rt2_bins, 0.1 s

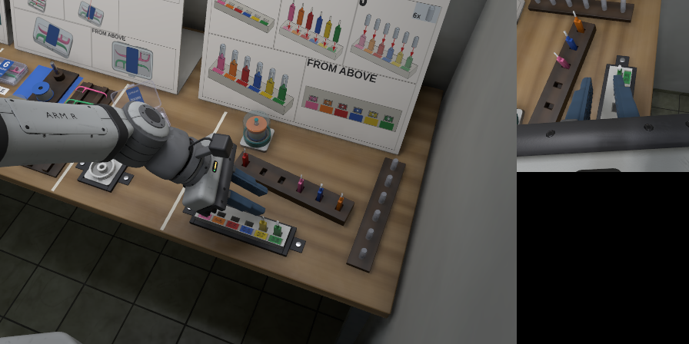R 301 -438 90, -13 -69 -71, -97 22 -4, 24. Base. Camera -64 -426 741, 54 -2 -84, -10 -99 -3

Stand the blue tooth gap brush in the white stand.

0 129 123 129 128 128 142 199 128 128 128
